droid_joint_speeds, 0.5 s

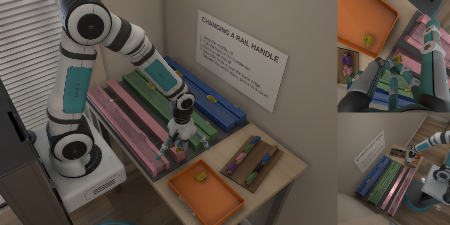R joints 10 13 136 2 30 -79, 422 -61 63, 2 1 -100, 39 92 2, 0, tips 0 -6 145, 100 -32 140, 6 6 147, -4 7 147, -89 -29 145. Torso joints 749. Base. Camera -37 -654 942, 41 60 -68, 81 -58 -3

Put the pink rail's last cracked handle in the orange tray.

[0.49, 0.28, -0.31, -0.03, 0.07, -1.05, 0.78, 0.000, -0.002, 0.002, 0.000, 0.000, 0.000, 0.000, 0.000, 0.000, 0.001, -0.002, -0.002, 0.000, 0.000, 0.000, 0.000, 0.000, 0.000, 0.000]
